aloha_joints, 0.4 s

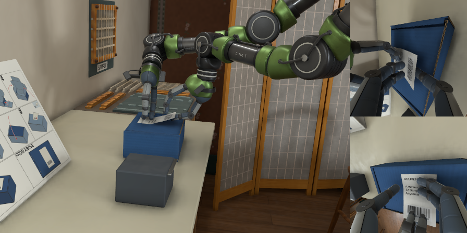R joints 4 42 40 -121 92 -101, 688 -126 903, -1 34 -94, 4 -94 -34, 36, tips 0 -27 145, 12 25 146, -12 26 146. L joints -41 30 66 -2 -93 42, 614 -145 909, 69 2 -72, -72 -3 -69, 14, tips 0 16 146, 12 -16 146, -12 -14 147. Torso joints 688. Base. Camera 446 1099 1209, 12 -96 -24, -99 -14 6
[-0.709, 0.525, 1.143, -0.043, -1.619, 0.740, 0.11, 0.000, 0.016, 0.146, 0.012, -0.016, 0.146, -0.012, -0.014, 0.147, 0.074, 0.735, 0.693, -2.113, 1.597, -1.757, 0.28, 0.000, -0.027, 0.145, 0.012, 0.025, 0.146, -0.012, 0.026, 0.146, 0.688, 0.000, 0.000, 0.000]

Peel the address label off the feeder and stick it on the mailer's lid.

[-0.726, 0.494, 1.203, -0.044, -1.649, 0.755, 0.19, 0.000, 0.024, 0.145, 0.012, -0.017, 0.146, -0.012, -0.018, 0.146, 0.075, 0.734, 0.683, -2.110, 1.594, -1.764, 0.33, 0.000, -0.027, 0.145, 0.012, 0.033, 0.148, -0.012, 0.030, 0.148, 0.688, 0.000, 0.000, 0.000]
